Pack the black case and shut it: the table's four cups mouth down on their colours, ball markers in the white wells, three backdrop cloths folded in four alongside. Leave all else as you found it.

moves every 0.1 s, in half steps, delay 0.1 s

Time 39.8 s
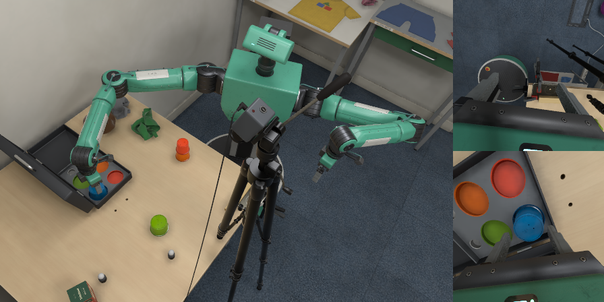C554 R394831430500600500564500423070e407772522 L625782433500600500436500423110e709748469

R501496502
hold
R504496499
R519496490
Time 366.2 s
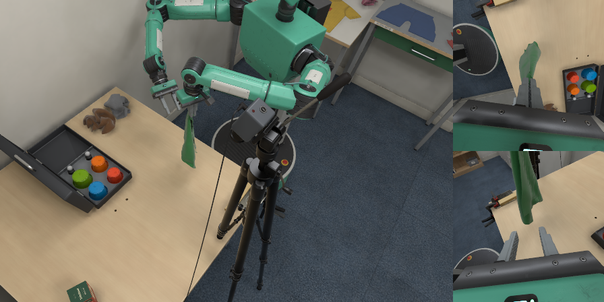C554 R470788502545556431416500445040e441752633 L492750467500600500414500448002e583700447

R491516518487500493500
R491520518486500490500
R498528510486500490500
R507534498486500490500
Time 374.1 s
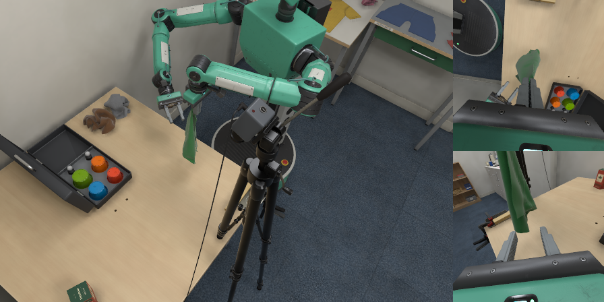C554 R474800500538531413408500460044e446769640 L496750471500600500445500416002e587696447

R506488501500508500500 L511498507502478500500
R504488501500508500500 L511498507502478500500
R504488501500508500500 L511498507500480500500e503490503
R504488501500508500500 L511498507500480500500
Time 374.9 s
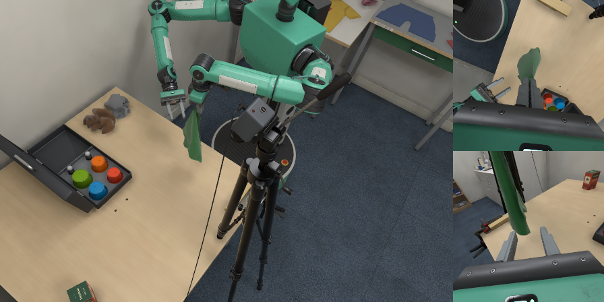C554 R475796500530530410405500469044e443757639 L499750473500600500468500405002e589693448

hold
hold
hold
hold
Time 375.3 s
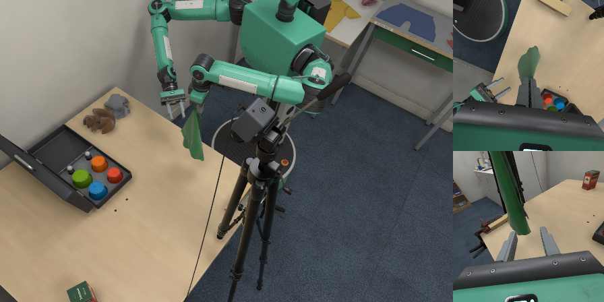C554 R475797500530531410405501469044e443757639 L499750473500600500468500405002e589693448

hold
hold
hold
L504498501
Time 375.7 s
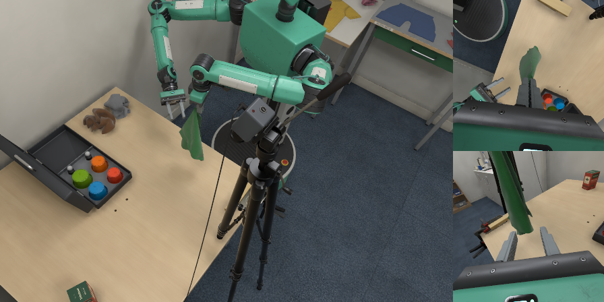C554 R475797500530531410405501469044e443757639 L499750473500600500468500405002e589693448

hold
hold
hold
hold
hold
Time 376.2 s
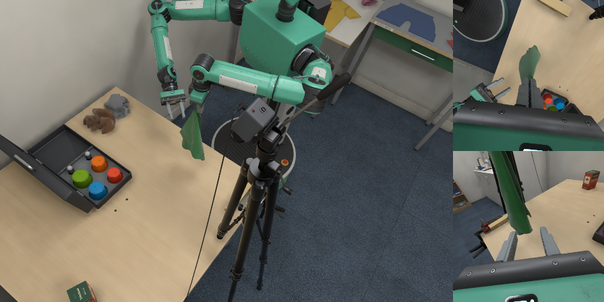C554 R475797500530531410405501469044e443758639 L499750473500600500468500405002e589693448

hold
hold
hold
hold
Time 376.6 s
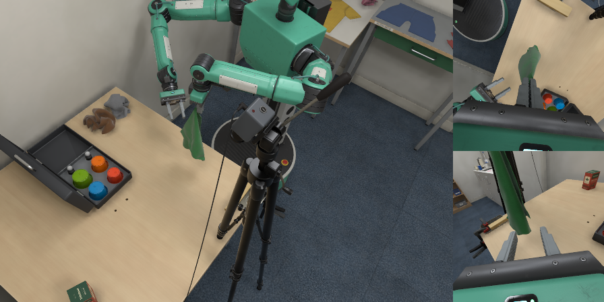C554 R475797500530531410405501469044e443758639 L499750473500600500468500405002e589693448

hold
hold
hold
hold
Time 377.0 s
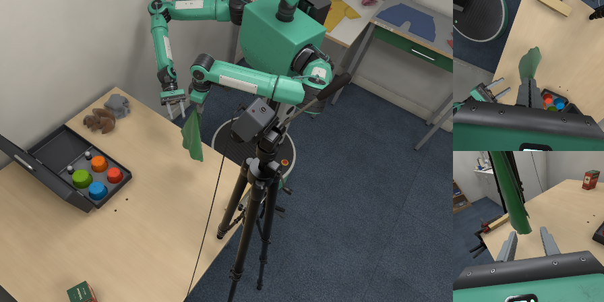C554 R475797500530531410405501469044e443758639 L499750473500600500468500405002e589693448

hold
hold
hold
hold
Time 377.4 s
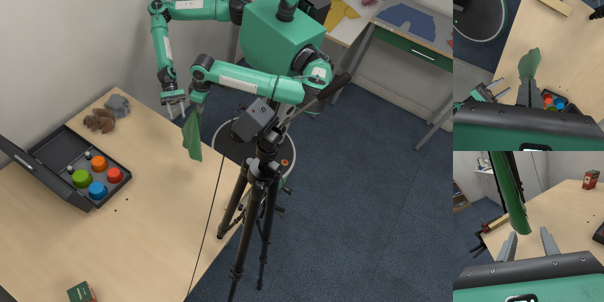C554 R475797500530531410405501469044e443758639 L499750473500600500468500405002e589693448

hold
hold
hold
R508498494
R510498484500500500496
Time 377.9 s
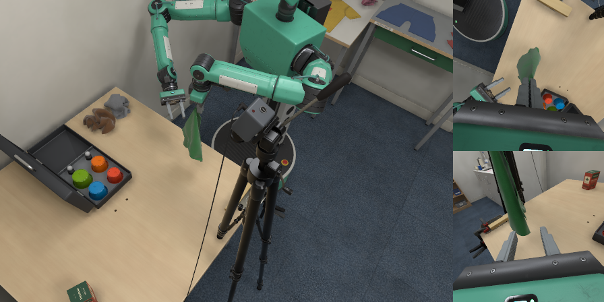C554 R475797500530531410405501469044e443757638 L499750473500600500468500405002e589693448

R513498474
R514498470500502500493
R518498469
R518496468500500502497
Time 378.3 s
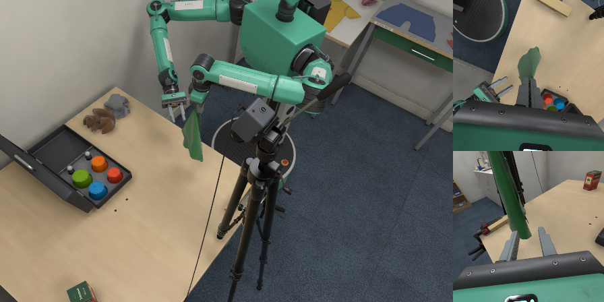C554 R477797494530530409405501469037e441753630 L499750473500600500468500405002e589693448

R516498469
R514500470
R512502476
R511504480
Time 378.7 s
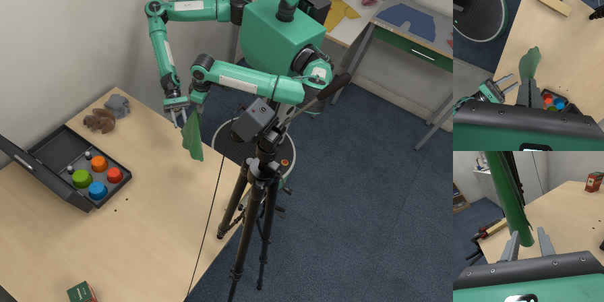C554 R480797488530530410405500469034e441750622 L499750473500600500468500405002e589693448

R509504482
R509504482
R511504480
R509504482
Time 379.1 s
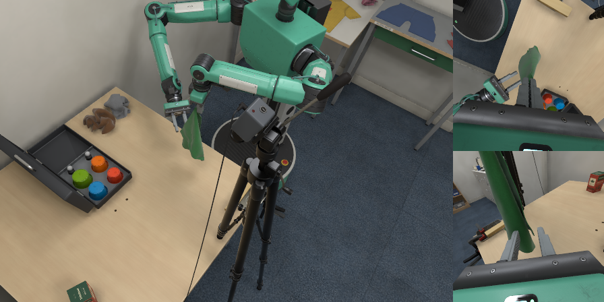C554 R481798484530530410405500469034e441749617 L499750473500600500468500405002e589693448

R508504485
R507502489
hold
hold
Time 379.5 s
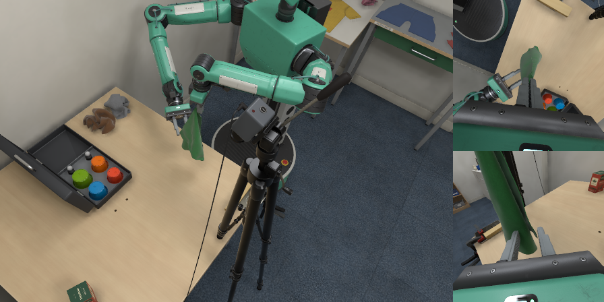C554 R482799480530530410405500469034e442750614 L499750473500600500468500405002e589693448

hold
hold
hold
hold
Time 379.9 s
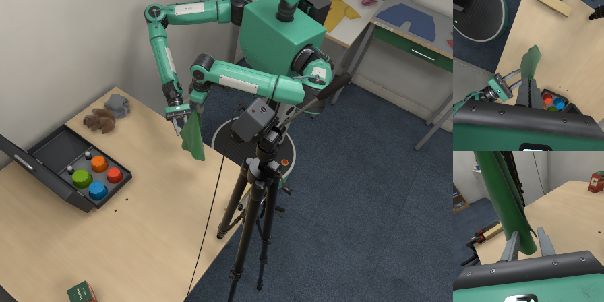C554 R482799480530530409405500469034e442750614 L499750473500600500468500405002e589693448

R504498501500500500497
hold
hold
hold
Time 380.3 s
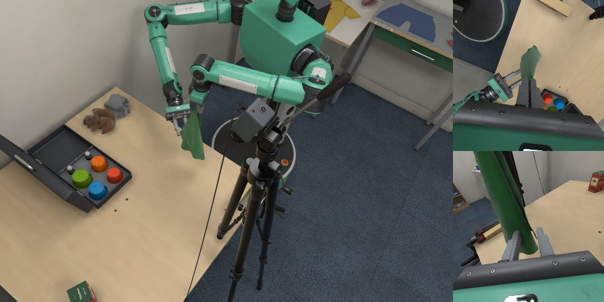C554 R482799480530531409405500469031e442750614 L499750473500600500468500405002e589693448

hold
hold
hold
hold
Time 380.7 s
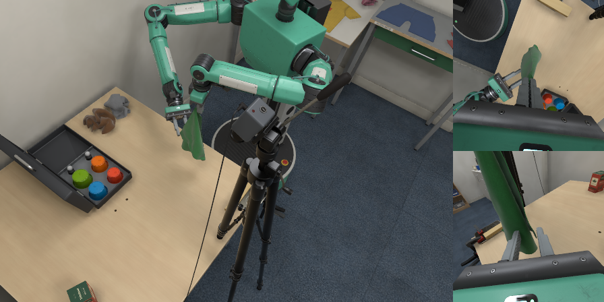C554 R482799480530531410405500469031e442750614 L499750473500600500468500405002e589693448

hold
R499496504
R498496508500500500497
R495494511
R496494509500500500490
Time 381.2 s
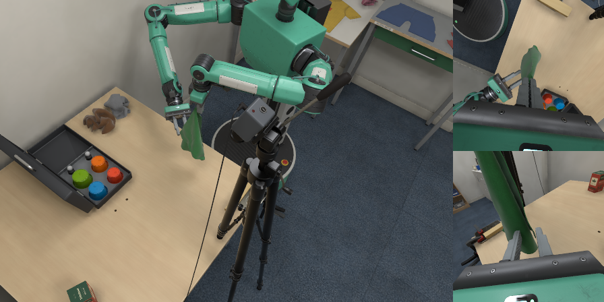C554 R482799482530531410405500469028e442750616 L499750473500600500468500405002e589693448

hold
R502500500
R503502497
R506502493500500500497
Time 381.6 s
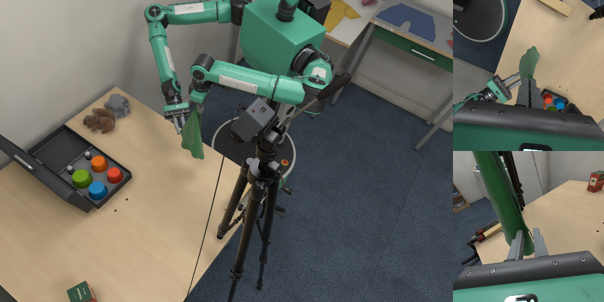C554 R481799482530531410405500469018e442752617 L499750473500600500468500405002e589693448

R506500493500500500496
R506500493
hold
hold
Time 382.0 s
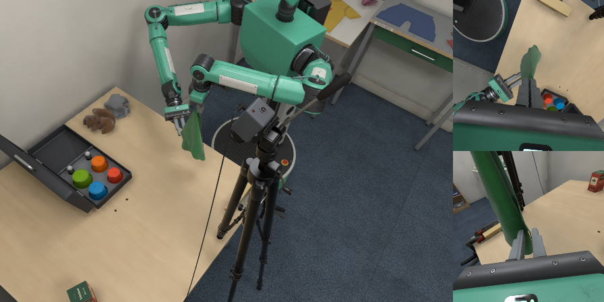C554 R481800480530531410405501469014e442752615 L499750473500600500468500405002e589693448

hold
hold
R502498500500500500503
hold
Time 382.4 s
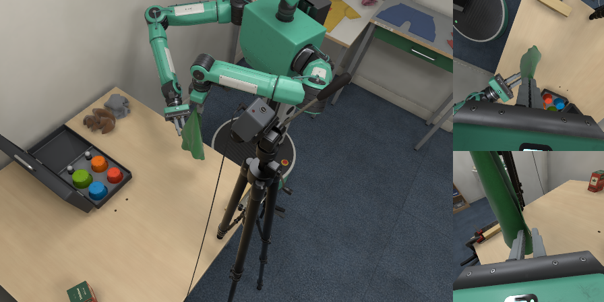C554 R481800480530531410405501469017e442752615 L499750473500600500468500405002e589693448

hold
R504496501500500500497
hold
hold
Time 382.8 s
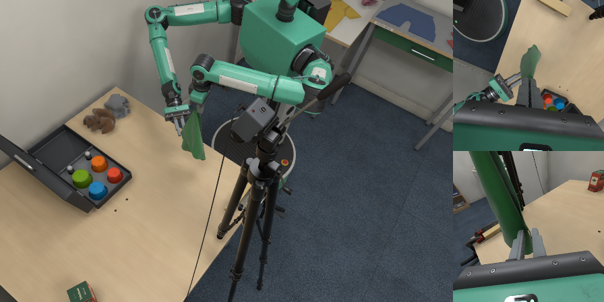C554 R481800480530531410405501469014e442752615 L499750473500600500468500405002e589693448

hold
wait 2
R501498502500500500493
R501498502500500500493
R501498502500500502493
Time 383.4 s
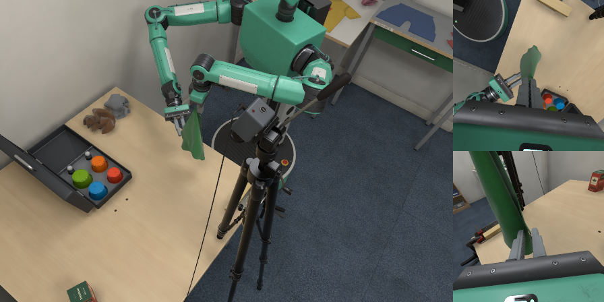C554 R481800480530531410405501469004e442752615 L499750473500600500468500405002e589693448

R504498501500500502495
hold
hold
hold
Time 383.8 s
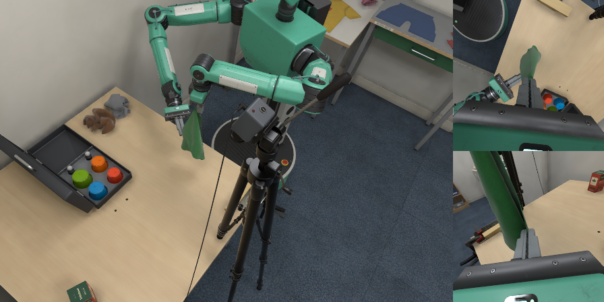C554 R481800480530531410405500469002e442752615 L499750473500600500468500405002e589693448

hold
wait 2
R503494505502494500500 L498498500500506500500
R502490507504484501500 L495498497500514500500
R497486514507476504500 L491500496500522500500
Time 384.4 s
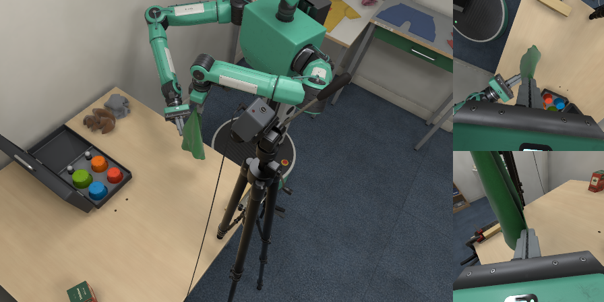C554 R482799481532532411406500466002e443758617 L499750472500600501465501406002e589694448

R496484517507470506500 L489498495500528500500
R499480518507466506500 L487498493498532500500
R501480521509468504500 L490500491500532502500
R503478521516482508500 L487500493500532502500
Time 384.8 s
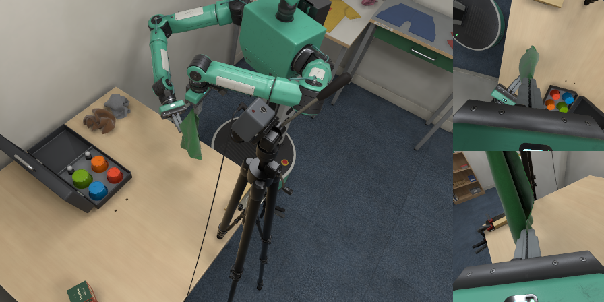C554 R481796484549538422415499447002e445767619 L496750471501600500446500416002e586696447

R504480524522500512500 L489498493500532502500
R506478526525512515500 L489498495500532500500
R505480530527516515500 L489500495500530500500
R507478531529516516500 L489502495500532500500
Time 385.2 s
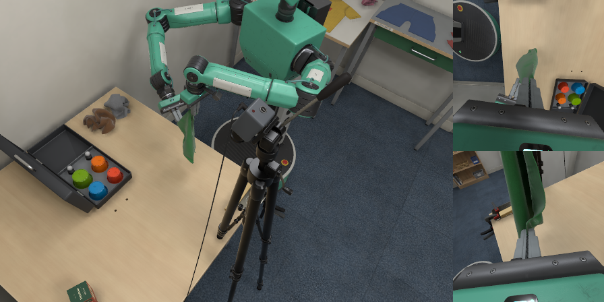C554 R481793489545553428415501447002e441749620 L493750469500600500429500430002e584698447

R507480531527518515500 L487504495498532501500e483508504
R509480529527518515500 L485506494500532502500e480508505
R511482530527518515500 L485510494500532500500
R513484530526522511500e509422482 L484512496500532500500
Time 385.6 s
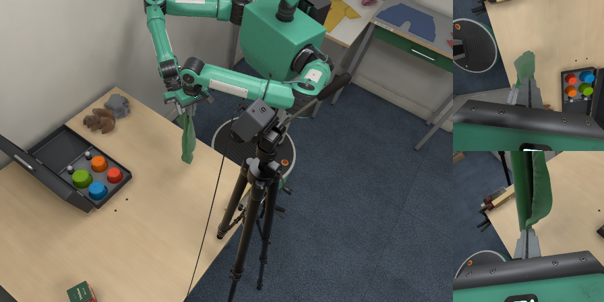C554 R483789495530571436409501459002e441728617 L490752468500600500414500448002e581700448

R512486528523526506500e511434482 L483514496500530500500
R514486526524528504500e514440477 L482516498500530500500
R514486528524528502500 L482518498500532500500
R515486529522528501500 L484516498500532502500
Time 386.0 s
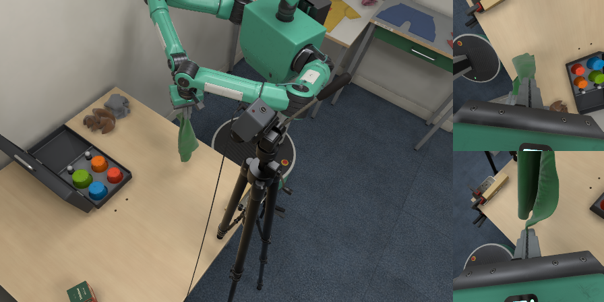C554 R485786501516582445403503476002e444715614 L486755467501600500405501469002e577703449

R517488529522528503500 L484516498500532502500
R518488527524528504500 L484516500500532502500
R518488527524528504500 L484516500500532500500
R517488529524528502500 L485518500500532500500
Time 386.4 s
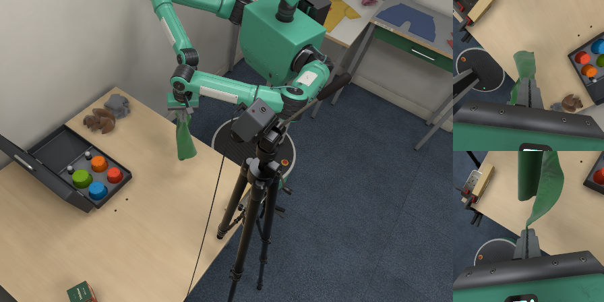C554 R488784506504590457400503497002e447706609 L482759467500600500400500492002e574707449

R517488529522526501500 L485520502500532500500
R520490526522528501500 L481526503498532501500
R521494524521528499500 L478534507498530500500
R520496519519528497500e518478468 L477540509500530500500
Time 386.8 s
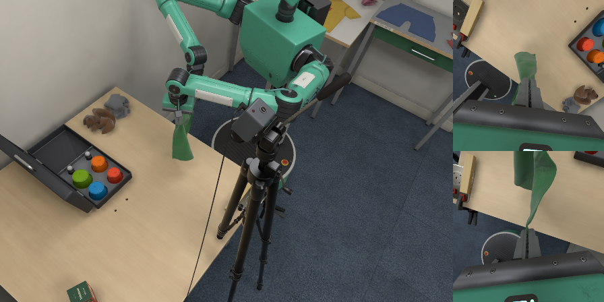C554 R492782512496596472402501517002e451700603 L478764467500600499401500515002e569711450

R518498517518530494500 L476542513500532500500
R521500516518530492500 L478540513500532502500
R523500516518530492500 L478540513500532502500
R523500516518528492500 L478542513500532500500
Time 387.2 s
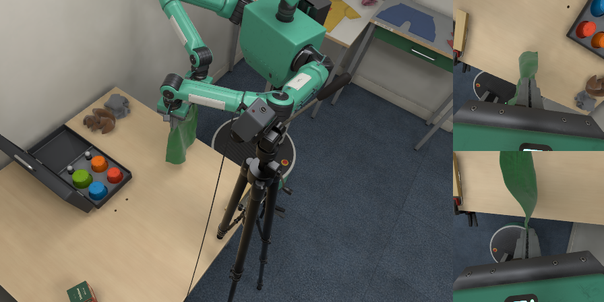C554 R496782515497599486408502538002e454697598 L473773469500600500407500536002e564716452

R523500514518528494500 L480540514500530500500e471522515
R519502513516524494500 L483534512500526500500
R514500510512518495500 L488524507500520502500
R509500506507510498500 L494512507
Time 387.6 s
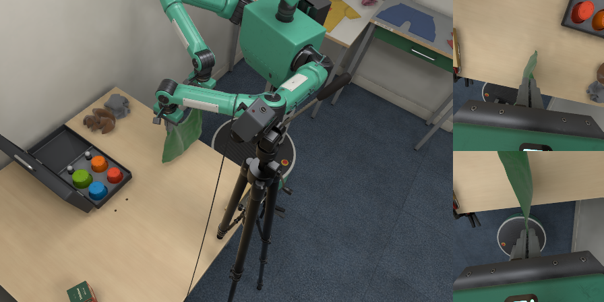C554 R499783518500600498416501555002e455697594 L468781471500600500416500555002e560720454

R505498503502504500500 L499502504
hold
hold
hold
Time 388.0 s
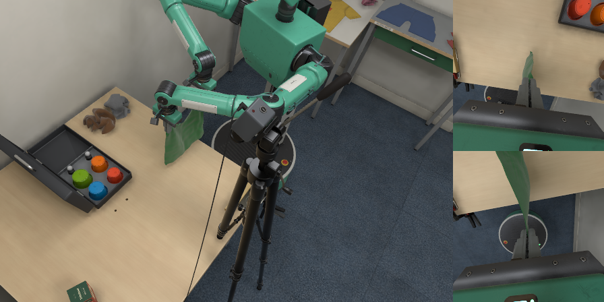C554 R500783518500600500418500557002e456696594 L468782471500600500418500557002e560720454

hold
R500500500
hold
hold
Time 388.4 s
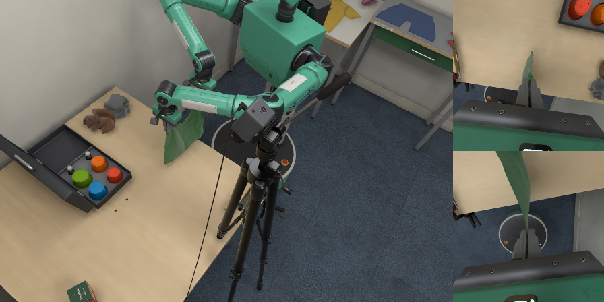C554 R500783518500600500418500557002e456697593 L468782471500600500418500557002e560720454

R501498502
hold
hold
hold
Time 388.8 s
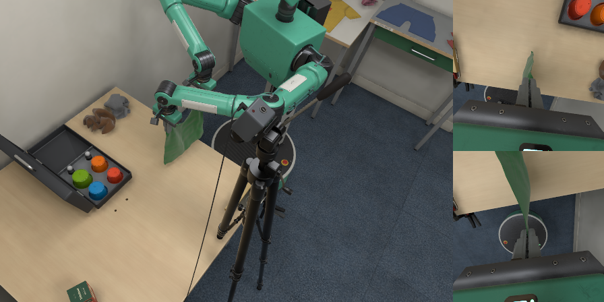C554 R500783518500600500418500557002e456697594 L468782471500600500418500557002e560720454

hold
hold
hold
hold
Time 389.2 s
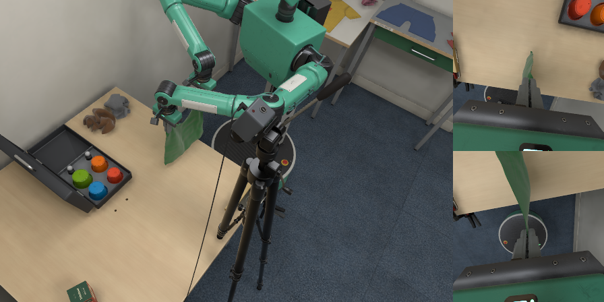C554 R500783518500600500418500557002e456697594 L468782471500600500418500557002e560720454

hold
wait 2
R503504511 L502506509500502498500
R507510520 L500514515
R513516522 L510522511
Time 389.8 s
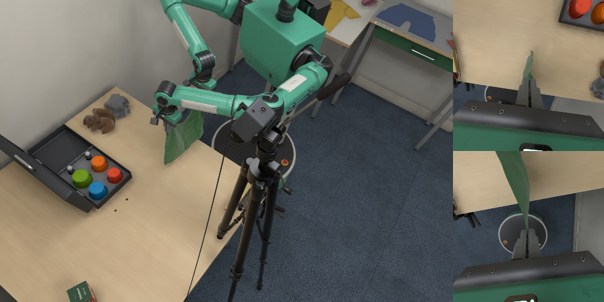C554 R500784520500600500418500557002e455697595 L467784473501600500418500557002e559721455

R519522513 L521526497
R529528499 L531528485
R535530484 L534528478
R536528478 L537528476
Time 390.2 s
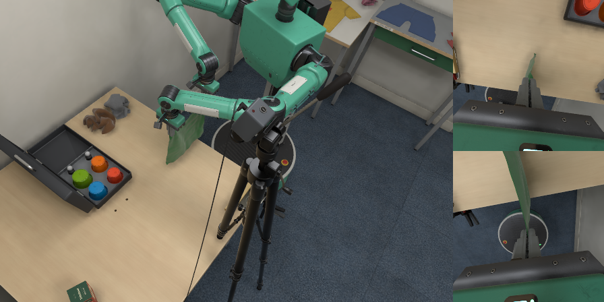C554 R505789520500600500418500557002e456699590 L472790470500600500418500557002e563724451

R537528476e518510453 L536526478
R534526478 L534524480
R536526478 L536524478
R536526478 L536526478
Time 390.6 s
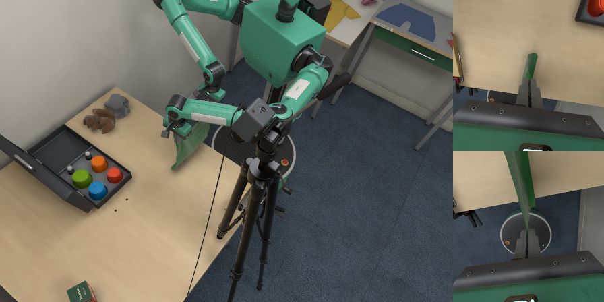C554 R513796515500600500418500557002e460701580 L480796465500600500418500557002e570726446

R535526476 L534526478
R534526478 L534526478
R536528478 L534526478
R534528478 L536526480
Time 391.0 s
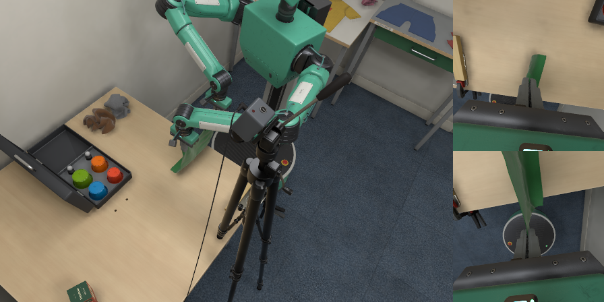C554 R520802510500600500418500557002e464705571 L487802460500600500418500557002e577729442

R534528480 L536526480
R534528478 L534526480
R536526478 L534524480e523506489
R536524478 L536524480
